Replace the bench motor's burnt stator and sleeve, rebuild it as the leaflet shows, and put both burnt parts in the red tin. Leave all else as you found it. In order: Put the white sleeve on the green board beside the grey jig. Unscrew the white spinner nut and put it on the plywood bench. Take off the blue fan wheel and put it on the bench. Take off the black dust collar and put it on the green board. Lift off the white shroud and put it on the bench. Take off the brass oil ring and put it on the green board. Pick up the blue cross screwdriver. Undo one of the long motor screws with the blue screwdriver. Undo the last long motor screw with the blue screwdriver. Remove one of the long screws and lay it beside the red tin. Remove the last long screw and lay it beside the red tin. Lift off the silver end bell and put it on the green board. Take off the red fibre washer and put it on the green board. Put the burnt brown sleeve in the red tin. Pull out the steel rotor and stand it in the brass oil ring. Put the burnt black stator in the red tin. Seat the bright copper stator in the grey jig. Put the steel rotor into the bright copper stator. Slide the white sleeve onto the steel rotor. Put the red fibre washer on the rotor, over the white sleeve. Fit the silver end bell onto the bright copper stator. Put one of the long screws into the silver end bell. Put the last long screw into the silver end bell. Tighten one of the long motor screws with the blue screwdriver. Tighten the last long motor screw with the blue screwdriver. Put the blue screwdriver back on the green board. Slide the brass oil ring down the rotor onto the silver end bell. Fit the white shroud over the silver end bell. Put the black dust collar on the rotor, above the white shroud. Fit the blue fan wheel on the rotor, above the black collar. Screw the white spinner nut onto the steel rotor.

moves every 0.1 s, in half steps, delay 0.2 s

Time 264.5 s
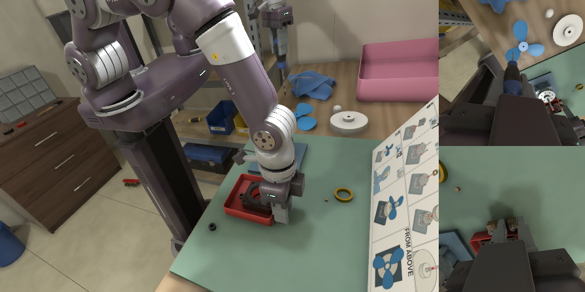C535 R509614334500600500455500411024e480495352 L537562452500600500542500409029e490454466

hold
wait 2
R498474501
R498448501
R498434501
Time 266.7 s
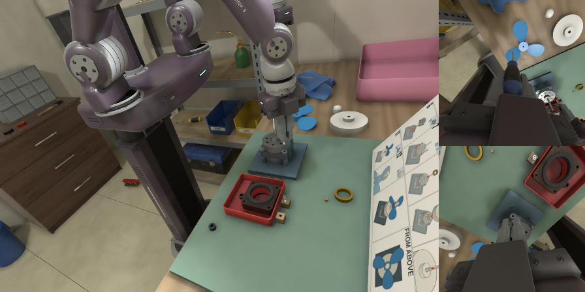C535 R520591375500600500405500469008e481477381 L537562452500600500542500409029e490454466

R497520499503502501500
R496524498503500501500
R497522499
R496516500501500502500
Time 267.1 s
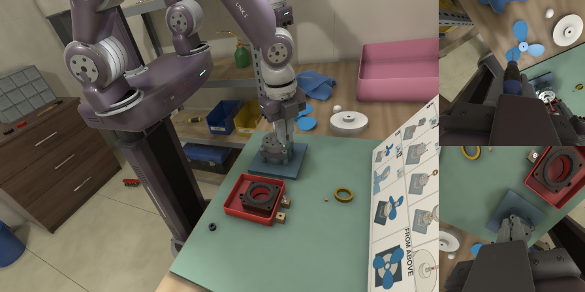C535 R520594375499600501405500470008e482479380 L537562452500600500542500409029e490454466

R496508500
R497506499
R498508501
R498510501
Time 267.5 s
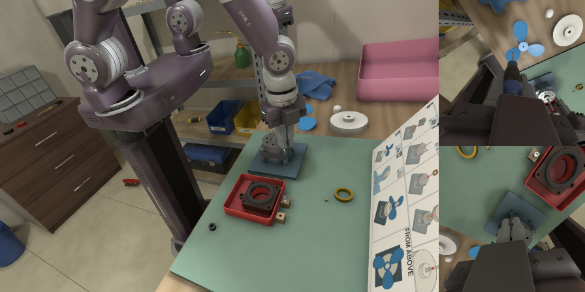C535 R520597375498600502405499470008e483481379 L537562452500600500542500409029e490454466

R497510499
hold
hold
hold
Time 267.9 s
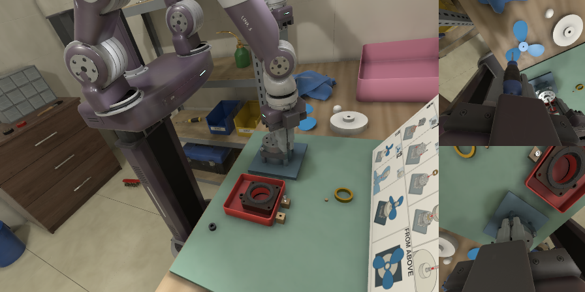C535 R520600375498600502405499470008e484483379 L537562452500600500542500409029e490454466

R498510501
R498522501
R497522499
R499512498
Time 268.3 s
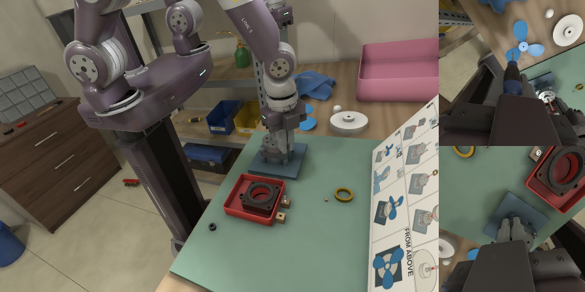C535 R520601375498600502405499470008e485484379 L537562452500600500542500409029e490454466

hold
hold
hold
hold
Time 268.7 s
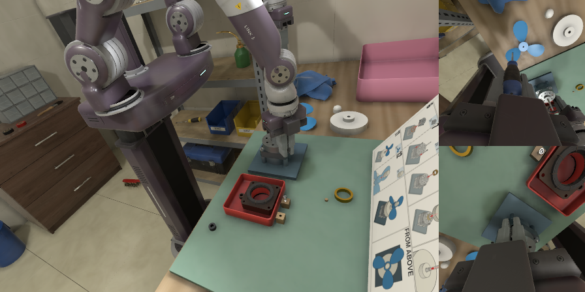C535 R520604375498600502405499470008e486486379 L537562452500600500542500409029e490454466

R496498500500500500511
hold
hold
hold
R500478500
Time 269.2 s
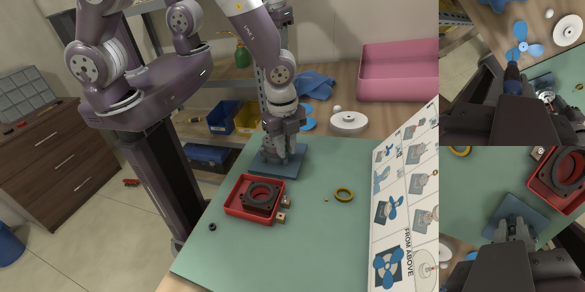C535 R520604375498600502405499470019e486486379 L537562452500600500542500409029e490454466

R500442500
R494438481499486498505
R486474446499460498500
R481512417499440498500
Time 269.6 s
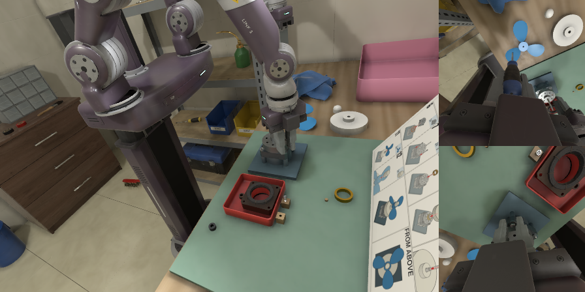C535 R520596374499600502405500469020e482480379 L537562452500600500542500409029e490454466

R479532402499430498500
R480540399497426499500
R480542399497426499500
R481532421497442499500
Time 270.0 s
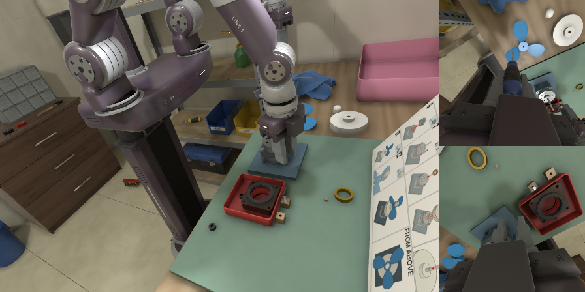C535 R517598360500600501423501436024e482482370 L537562452500600499542500409029e490454466

R487516461497470499500
hold
R498498501
hold
